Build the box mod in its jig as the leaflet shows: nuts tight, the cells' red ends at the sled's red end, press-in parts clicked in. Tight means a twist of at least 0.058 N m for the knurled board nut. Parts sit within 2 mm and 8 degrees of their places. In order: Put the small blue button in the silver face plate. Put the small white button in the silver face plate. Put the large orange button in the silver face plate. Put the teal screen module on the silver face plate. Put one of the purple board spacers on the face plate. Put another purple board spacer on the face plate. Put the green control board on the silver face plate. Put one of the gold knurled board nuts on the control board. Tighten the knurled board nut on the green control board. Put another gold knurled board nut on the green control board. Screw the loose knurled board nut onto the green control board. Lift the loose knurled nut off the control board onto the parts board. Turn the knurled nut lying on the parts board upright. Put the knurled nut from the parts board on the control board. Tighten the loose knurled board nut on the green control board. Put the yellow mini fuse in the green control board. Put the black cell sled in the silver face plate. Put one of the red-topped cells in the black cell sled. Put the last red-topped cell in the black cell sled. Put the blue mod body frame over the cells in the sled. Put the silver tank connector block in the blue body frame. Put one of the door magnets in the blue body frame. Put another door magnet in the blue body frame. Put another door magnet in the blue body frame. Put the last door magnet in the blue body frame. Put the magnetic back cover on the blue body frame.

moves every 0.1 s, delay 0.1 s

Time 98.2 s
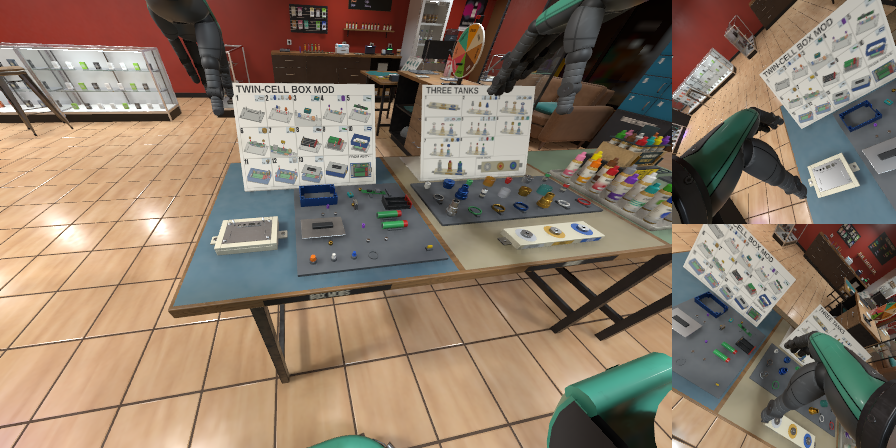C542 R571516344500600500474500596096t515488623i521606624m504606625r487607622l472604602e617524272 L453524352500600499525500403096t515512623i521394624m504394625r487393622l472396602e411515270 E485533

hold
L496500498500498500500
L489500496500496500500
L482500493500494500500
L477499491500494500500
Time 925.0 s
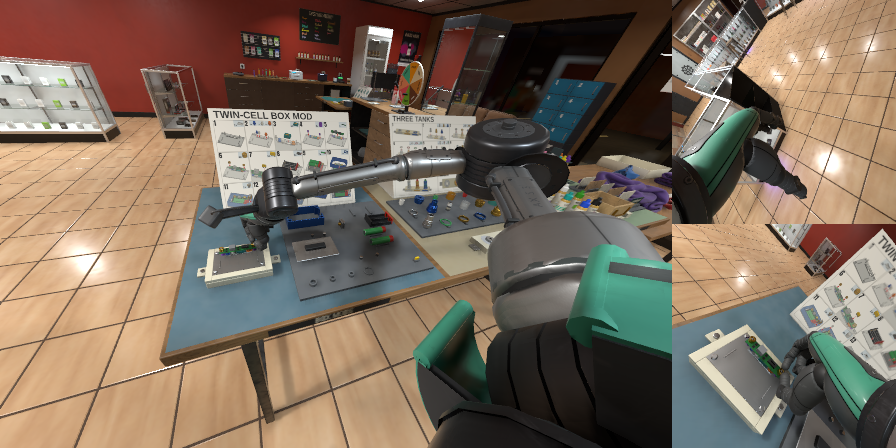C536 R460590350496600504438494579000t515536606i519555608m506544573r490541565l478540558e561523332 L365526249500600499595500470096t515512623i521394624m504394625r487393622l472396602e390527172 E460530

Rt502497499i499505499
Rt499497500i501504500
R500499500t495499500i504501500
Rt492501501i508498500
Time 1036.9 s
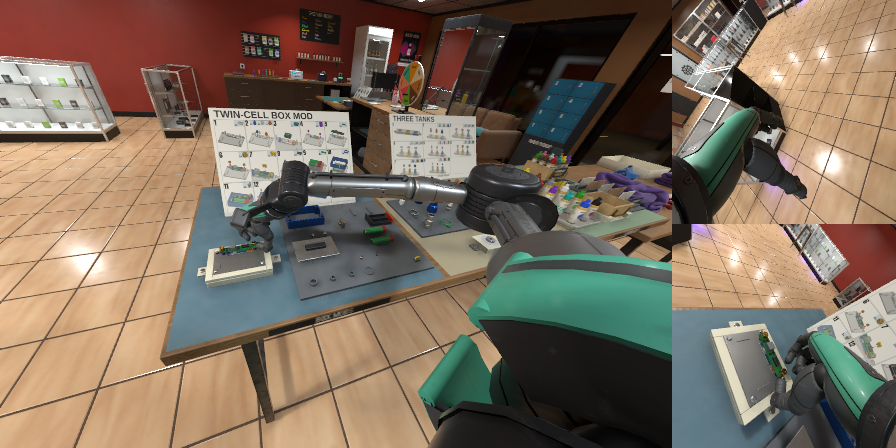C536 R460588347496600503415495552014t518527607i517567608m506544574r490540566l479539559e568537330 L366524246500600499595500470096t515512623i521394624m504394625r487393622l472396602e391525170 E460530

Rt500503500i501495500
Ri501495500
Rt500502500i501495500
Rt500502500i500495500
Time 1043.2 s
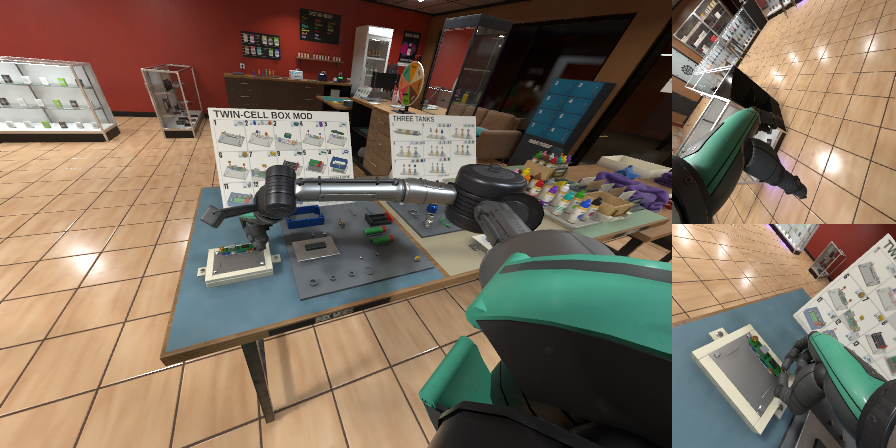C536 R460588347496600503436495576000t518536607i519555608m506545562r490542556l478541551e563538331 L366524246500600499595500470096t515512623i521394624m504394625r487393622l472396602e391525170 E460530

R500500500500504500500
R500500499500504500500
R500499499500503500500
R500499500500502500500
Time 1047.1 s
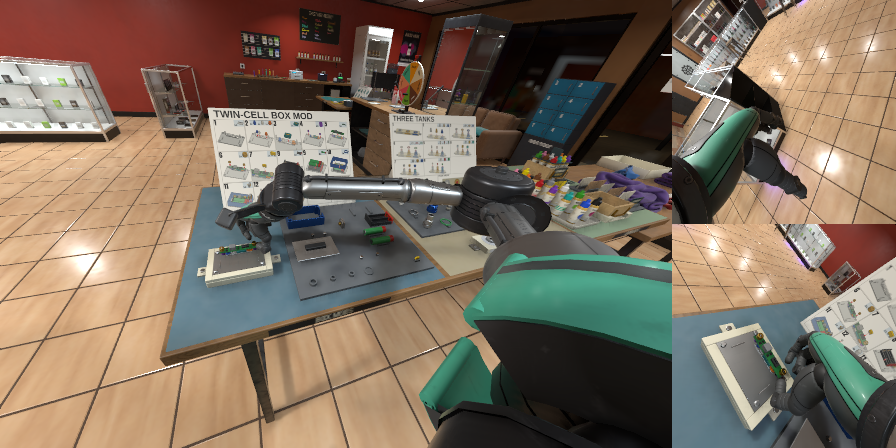C536 R460588347496600504421495561016t517525607i517568608m506543574r490540566l479539559e567538330 L366524246500600499595500470096t515512623i521394624m504394625r487393622l472396602e391525170 E460530

R499500500500483500500
R499499500500483500500
R500499500501483500500
R500500500501483499500
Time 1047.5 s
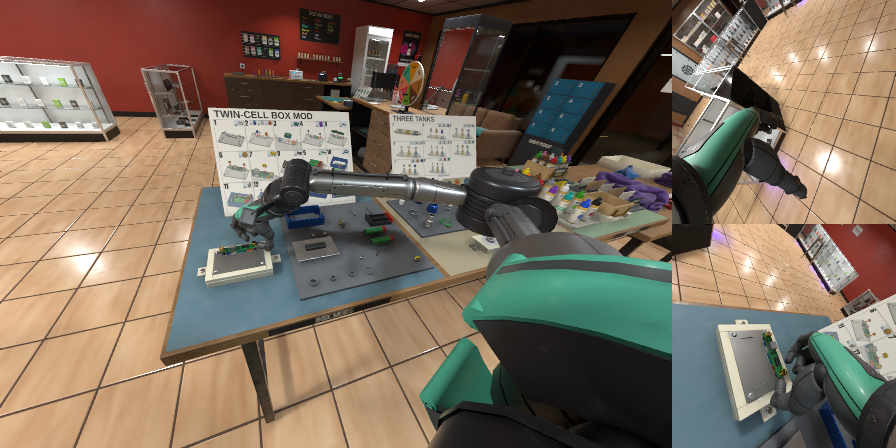C536 R459588347496600503408495540016t517525607i517568608m506543574r490540566l479539559e569538329 L366524246500600499595500470096t515512623i521394624m504394625r487393622l472396602e391525170 E460530

R500500500500484499500
R500499500500490500500
hold
hold
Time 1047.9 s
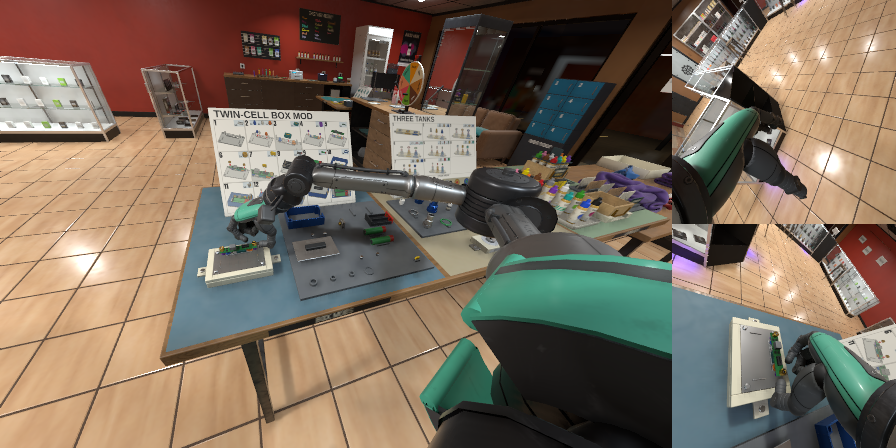C536 R459588347496600504402495520016t517525607i517568608m506543574r490540566l479539559e569538329 L366524246500600499595500470096t515512623i521394624m504394625r487393622l472396602e391525170 E460530

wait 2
Rt500503500i500497500
R500500500t500505500i501495500
hold
Rt500503500i501495500
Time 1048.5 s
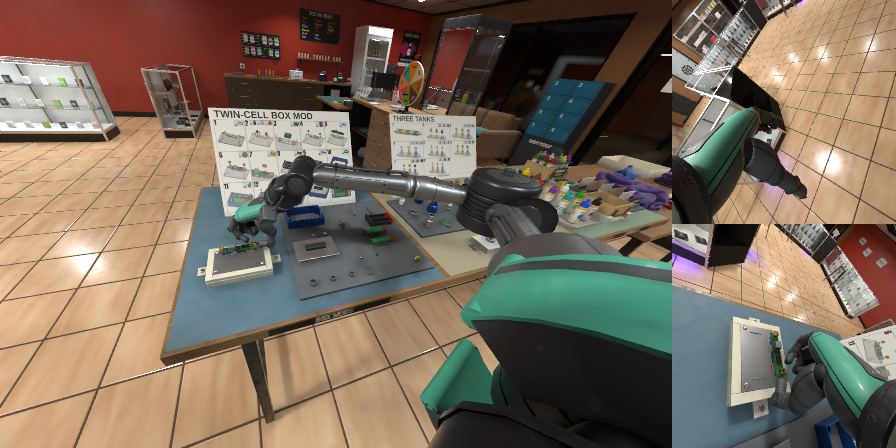C536 R459588347496600504402495520012t517528607i517566608m506543574r490540566l479539559e569538329 L366524246500600499595500470096t515512623i521394624m504394625r487393622l472396602e391525170 E460530

Ri500495500
Rt500502500i500495500
Rt500502500i500495500
Rt500503500i501495500
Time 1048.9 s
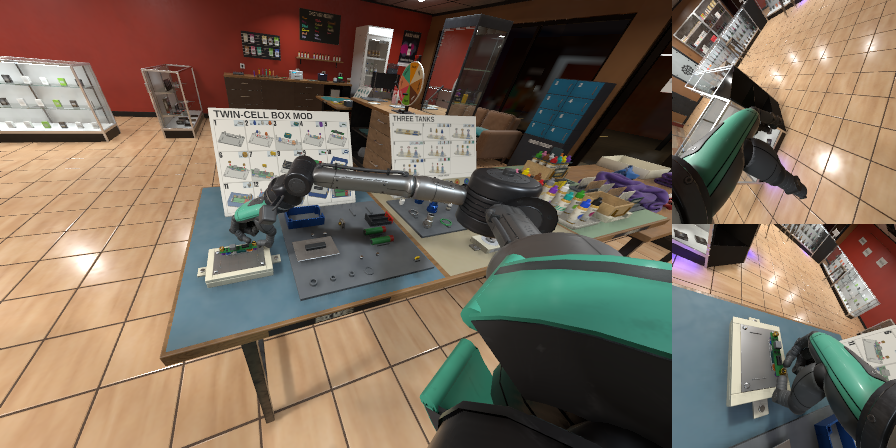C536 R459588347496600504402495520005t517532607i518559608m506543574r490540566l479539559e569538329 L366524246500600499595500470096t515512623i521394624m504394625r487393622l472396602e391525170 E460530

Rt500504500i501495500
Ri501495500
Ri500500499
Rt501507495i501492495m500500499r500500499l500500499
Rt502515490i503485489m500500497r500500497l500500497
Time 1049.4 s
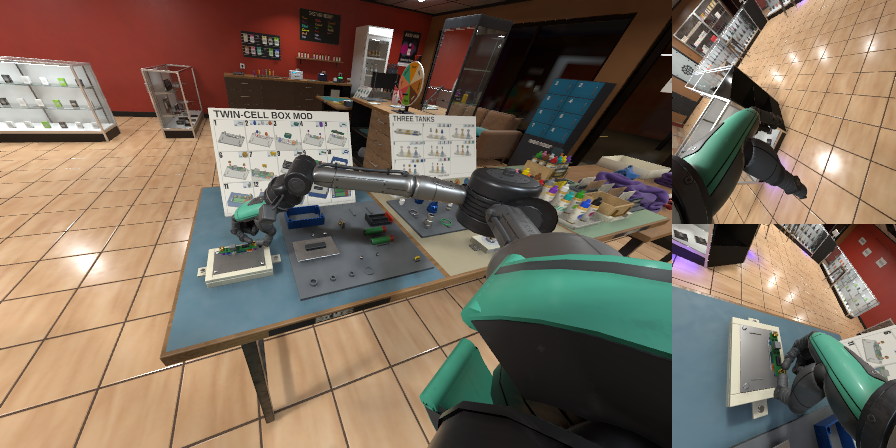C536 R459588347496600504402495520000t517535607i519556609m506543574r490540566l479539559e569538329 L366524246500600499595500470096t515512623i521394624m504394625r487393622l472396602e391525170 E460530

Rt502516490i503484490
Rt502511493i503487492m500500497r500500497
Rt501509495i502489494m500500497r500500497l501501498
Rt501511493i502487492m500500497l501501498
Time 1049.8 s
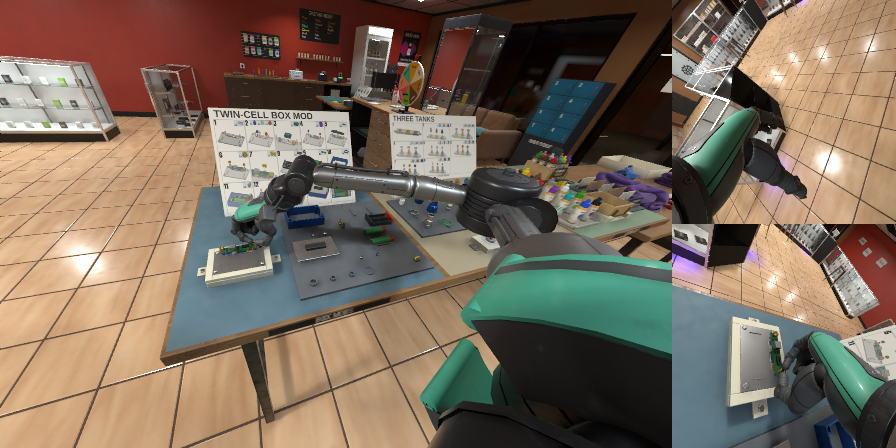C536 R459588347496600504402495520000t518536606i519555608m506544571r490540563l479539556e569538329 L366524246500600499595500470096t515512623i521394624m504394625r487393622l472396602e391525169 E460530

Rt501514492i503486491m500500497r500500497l501501498
R500500499t502516490i503484489m500500497l500500498
Rt502518488i503482487m500500497r500501497l500500498
Rt502520486i504480485m500500497l500500498
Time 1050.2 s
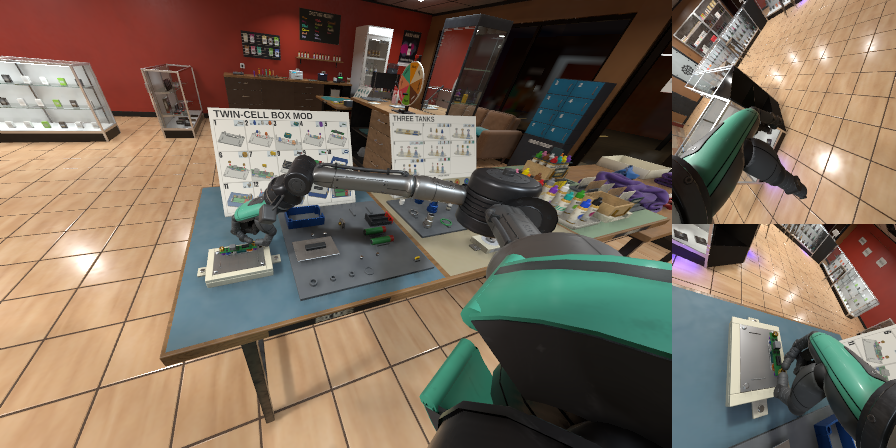C536 R459588347496600504402495520000t518536606i519555608m506544567r490540560l479540554e569538329 L366524246500600499595500470096t515512623i521394624m504394625r487393622l472396602e391525169 E460530

Rr500501498l500501498
R500500500m500501498r500501498
Rl500501499
hold
Rr500502499
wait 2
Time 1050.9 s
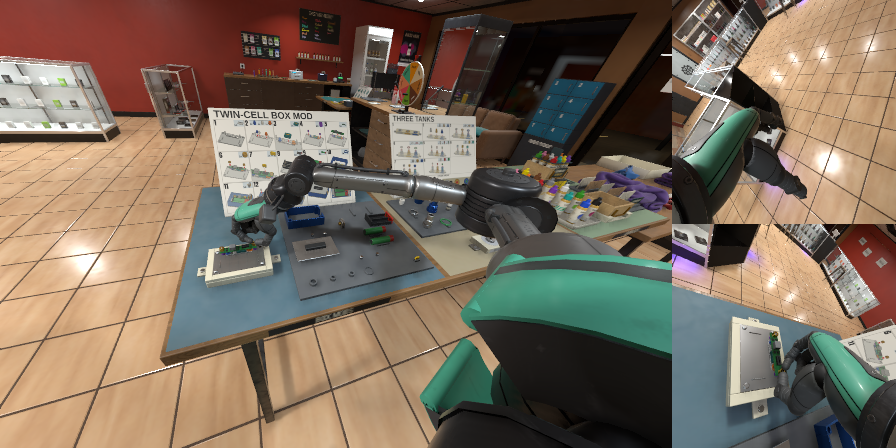C536 R459588348496600504402495520000t518536606i519555608m506545563r490543556l478542551e569538329 L366524246500600499595500470096t515512623i521394624m504394625r487393622l472396602e391525170 E460530

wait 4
Rt502518488i504482487
Rt501514491i503485490m500501499r499500499l500501499
R500500500t501509494i502489493m500501498
Rt501508495i502491494
Rm500499500
Rm500500501
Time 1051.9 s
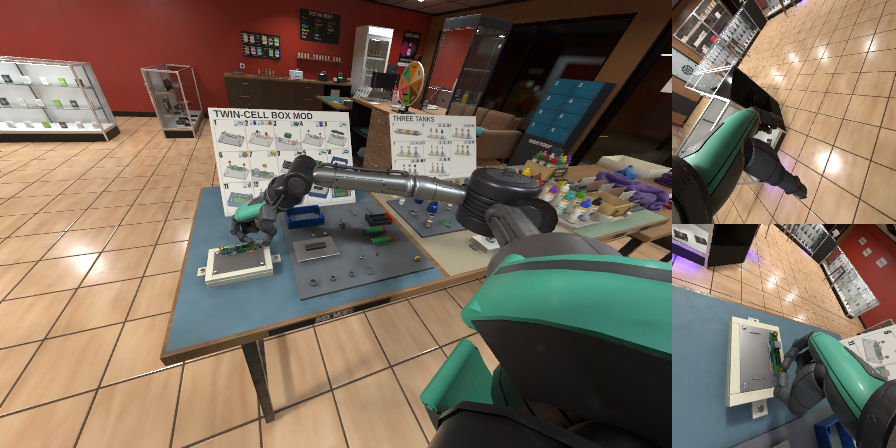C536 R459588348496600504402495520000t518535606i519555608m506545562r489543555l478543550e569538329 L366524246500600499595500470096t515512623i521394624m504394625r487393622l472396602e391525170 E460530

hold
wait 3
R500499500500502500500
R500499500500504500500
R500499500500504500500
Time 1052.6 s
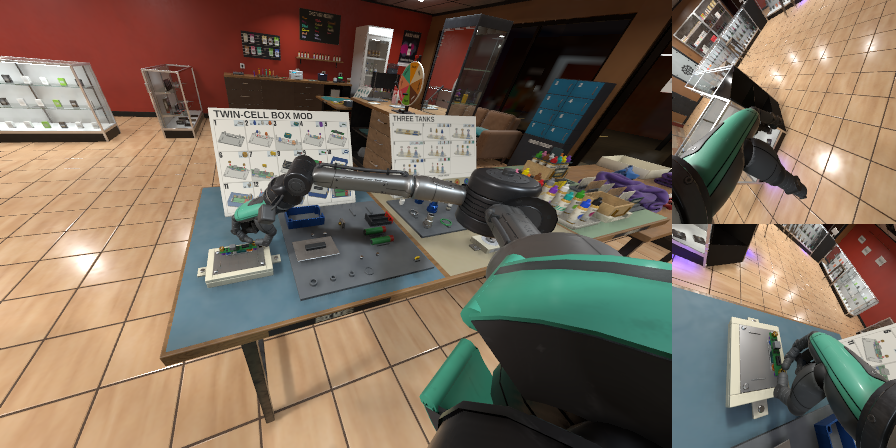C536 R459588348496600504403495522000t518535606i519555608m506546562r489543555l478543550e569538329 L366524246500600499595500470096t515512623i521394624m504394625r487393622l472396602e391525170 E460530

R501499500500504500500
R500499499500504500500
R500500500500504500500
R500500499499504500500
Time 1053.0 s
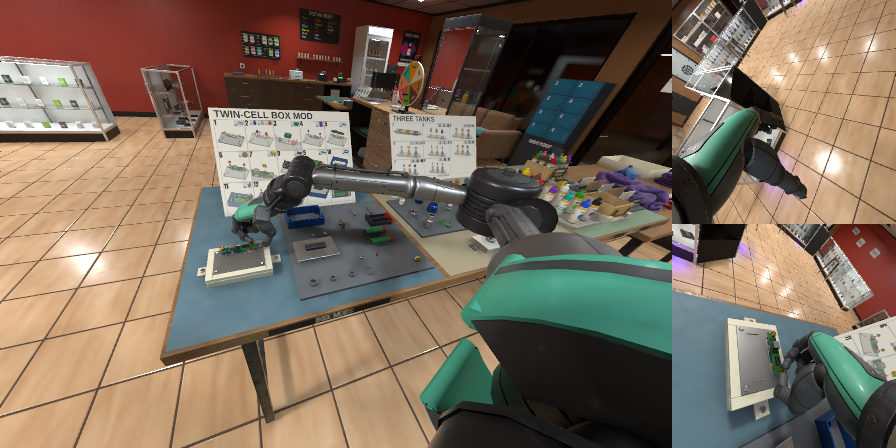C536 R459588348496600504404495527000t518535606i519555608m506546562r489543555l478543550e569538329 L366524246500600499595500470096t515512623i521394624m504394625r487393622l472396602e391525170 E460530

R500499500500504500500
R500499500500504500500
R501499500500504500500
R501500499500504500500
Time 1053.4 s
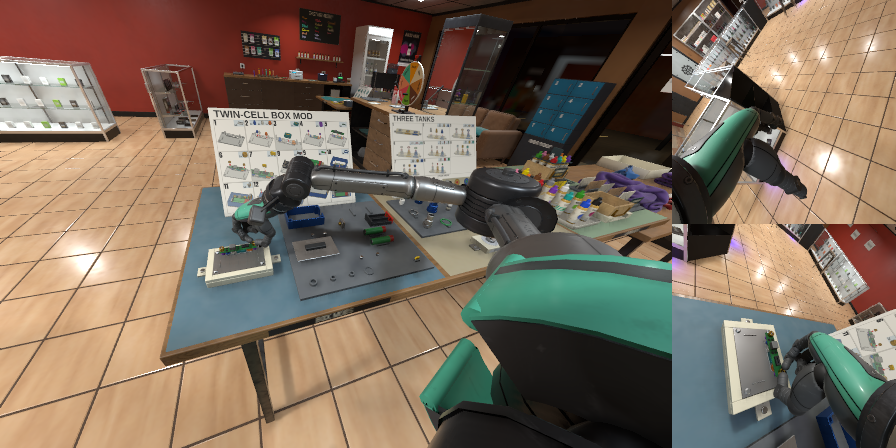C536 R459588348496600503406496534000t518535606i519555608m506546562r489543555l478543550e569538329 L366524246500600499595500470096t515512623i521394624m504394625r487393622l472396602e391525170 E460530

R500500499500504500500
R500500500500504500500
R500499500500504501500r500500501l501499501
R500499500500504501500
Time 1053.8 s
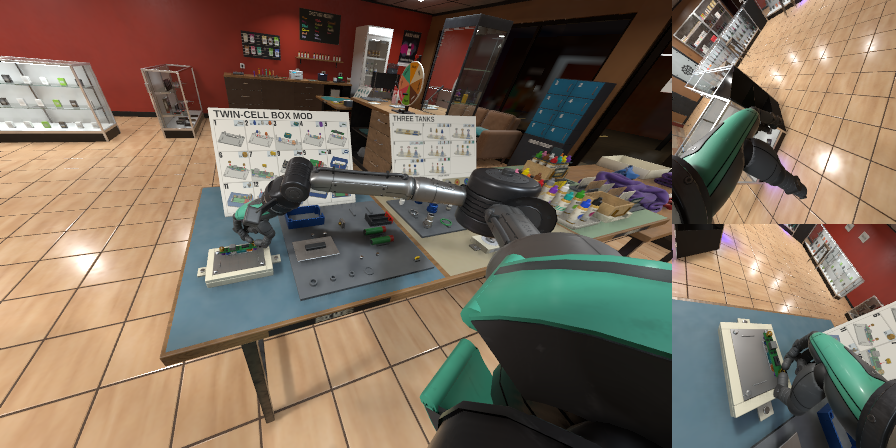C536 R459588348496600504408495539000t518535606i519555608m506546562r489543555l478542550e569539329 L366524246500600499595500470096t515512623i521394624m504394625r487393622l472396602e391525169 E460530

R500499500500504500500
R500500500500504500500
R500500499500504500500
R500500499500504500500
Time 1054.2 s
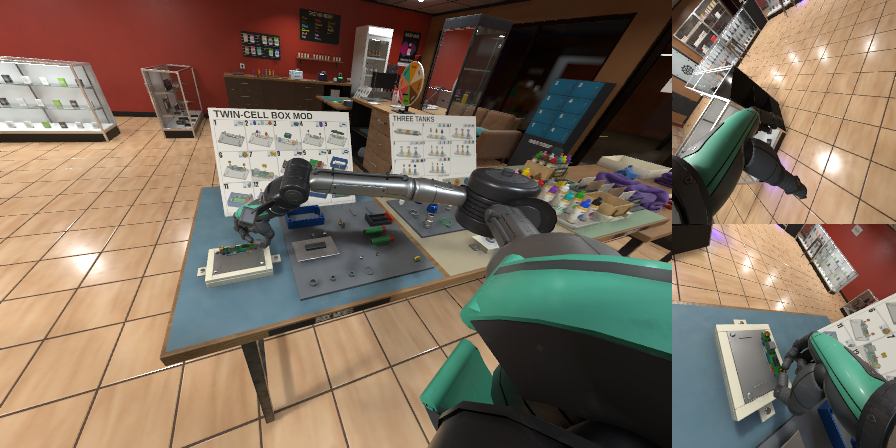C536 R460588348496600504410495544000t518535606i519555608m506546562r490543556l478542551e568539329 L366524246500600499595500470096t515512623i521394624m504394625r487393622l472396602e391525170 E460530

R500499499500504500500
R500499499499504500500
R500499500500504500500
R500499500500504500500t501510495i502490494
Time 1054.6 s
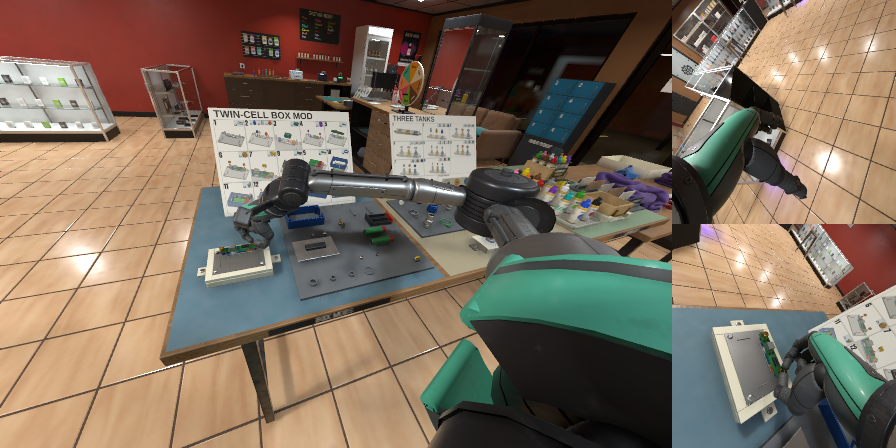C536 R460588347496600503413495549000t518535606i519555608m506546562r490543556l478542551e568539330 L366524246500600499595500470096t515512623i521394624m504394625r487393622l472396602e391525169 E460530

R500500500500504500500t501508496i502491495
R500500500500504500500
R500500499500504500500
R500499499500503500500t501511493i498490493
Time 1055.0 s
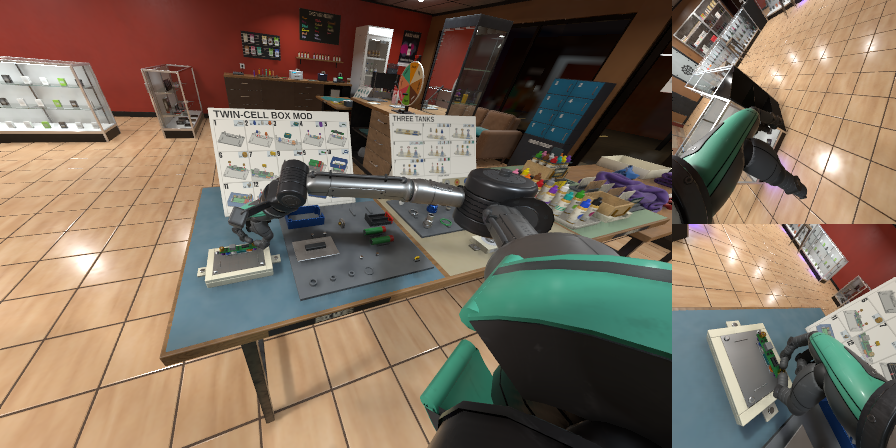C536 R460588348496600504416495555000t519535606i524554608m506546562r490543556l478542551e568539330 L366524246500600499595500470096t515512623i521394624m504394625r487393622l472396602e391525170 E460530

Rt501514492i497488492
Rt502513493
Rt502509495i501491494r500500499
R500500500
